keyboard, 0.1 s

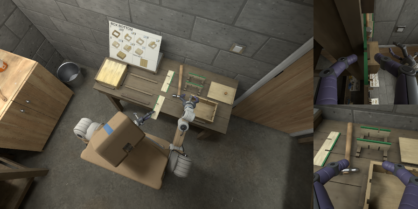R 231 1229 474, 17 57 80, 98 0 -21, 60, tips 0 -39 138, 0 38 139. L -45 1382 384, 83 0 56, 0 -100 0, 32, tips 0 25 146, 0 -24 146. Base. Camera 1385, -1 95 31, 100 1 0

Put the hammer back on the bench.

L> x5 thumb 0 -5 0 index 0 5 0
